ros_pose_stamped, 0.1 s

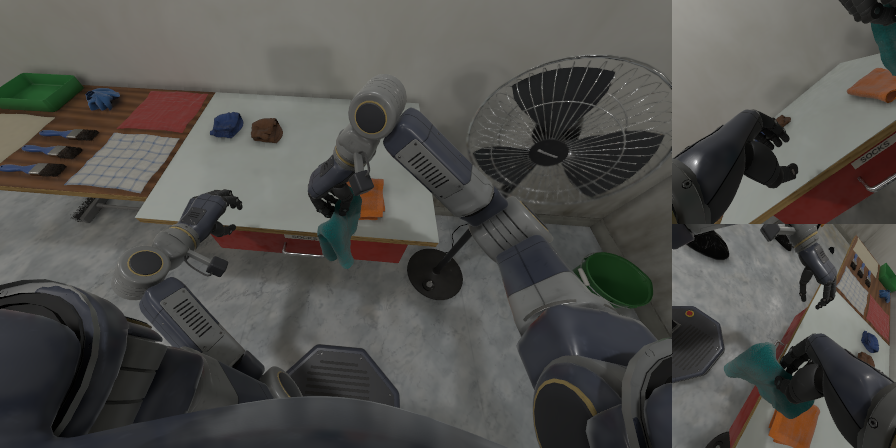R 412 28 1002, 0 -28 -96, 0 96 -28, 4, tips 16 40 123, 21 60 126, 3 58 126, -13 53 121, -28 54 109. L 422 281 938, 49 -7 -87, -86 13 -50, 36, tips 15 -21 124, 21 -72 126, 4 -72 125, -12 -73 122, -27 -75 110. Base. Head 5 57. Camera 103 6 1432, 54 5 -84, 9 -100 0
right_pose: {position: {x: 0.4122, y: 0.0278, z: 1.0016}, orientation: {x: 0.000, y: 0.990, z: -0.141, w: 0.000}}
right_gripper: {position: 0.0045}
right_thumb: {thumb_x: 0.0158, thumb_y: 0.0398, thumb_z: 0.1226}
right_index: {index_x: 0.0205, index_y: 0.0602, index_z: 0.1259}
right_middle: {middle_x: 0.0031, middle_y: 0.0585, middle_z: 0.1256}
right_ring: {ring_x: -0.0130, ring_y: 0.0527, ring_z: 0.1212}
right_little: {little_x: -0.0276, little_y: 0.0540, little_z: 0.1094}
left_pose: {position: {x: 0.4217, y: 0.2806, z: 0.9380}, orientation: {x: -0.631, y: 0.732, z: -0.194, w: 0.170}}
left_gripper: {position: 0.0359}
left_thumb: {thumb_x: 0.0151, thumb_y: -0.0213, thumb_z: 0.1245}
left_index: {index_x: 0.0208, index_y: -0.0721, index_z: 0.1255}
left_middle: {middle_x: 0.0037, middle_y: -0.0723, middle_z: 0.1252}
left_ring: {ring_x: -0.0125, ring_y: -0.0734, ring_z: 0.1220}
left_little: {little_x: -0.0274, little_y: -0.0748, little_z: 0.1096}
base: {forward: 0.0000, left: 0.0000, turn_left: 0.000}
head: {pan: 0.086, tilt: 0.994}

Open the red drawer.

right_pose: {position: {x: 0.4121, y: 0.0278, z: 1.0018}, orientation: {x: 0.000, y: 0.990, z: -0.141, w: 0.000}}
right_gripper: {position: 0.0000}
right_thumb: {thumb_x: 0.0175, thumb_y: 0.0605, thumb_z: 0.1136}
right_index: {index_x: 0.0199, index_y: 0.0440, index_z: 0.1199}
right_middle: {middle_x: 0.0039, middle_y: 0.0507, middle_z: 0.1222}
right_ring: {ring_x: -0.0129, ring_y: 0.0525, ring_z: 0.1211}
right_little: {little_x: -0.0276, little_y: 0.0539, little_z: 0.1094}
left_pose: {position: {x: 0.4202, y: 0.2777, z: 0.9345}, orientation: {x: -0.630, y: 0.731, z: -0.196, w: 0.173}}
left_gripper: {position: 0.0294}
left_thumb: {thumb_x: 0.0151, thumb_y: -0.0273, thumb_z: 0.1235}
left_index: {index_x: 0.0208, index_y: -0.0681, index_z: 0.1245}
left_middle: {middle_x: 0.0037, middle_y: -0.0713, middle_z: 0.1252}
left_ring: {ring_x: -0.0125, ring_y: -0.0714, ring_z: 0.1220}
left_little: {little_x: -0.0274, little_y: -0.0728, little_z: 0.1096}
base: {forward: 0.0001, left: 0.0000, turn_left: 0.000}
